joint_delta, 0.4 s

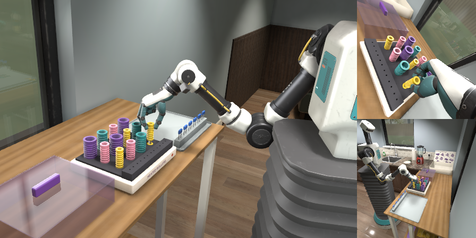R joints 21 5 108 14 -90 -9, 525 -223 120, 3 2 -100, 97 24 4, 16, tips 15 32 124, 24 64 125, 6 62 126, -10 43 56, -22 42 51. Torso joints 459. Base. Camera 352 794 601, 7 -91 -40, -99 -11 7

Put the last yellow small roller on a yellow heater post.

R484500486500532494499t500499500i500501500m500501500r500500500l500500500 B500500500
